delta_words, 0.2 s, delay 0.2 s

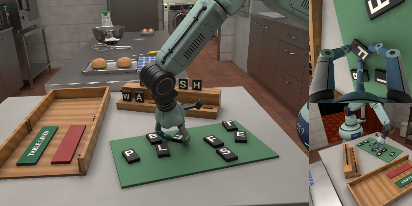R 57 451 845, 24 87 43, -42 49 -76, 47, tips 0 -31 147, 28 15 146, -28 15 146. Base. Camera 481, -2 37 93, 100 4 0

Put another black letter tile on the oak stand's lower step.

R right 1 up 1 tipaway 0 close 9t500505499i496499501m504499501 B500500500
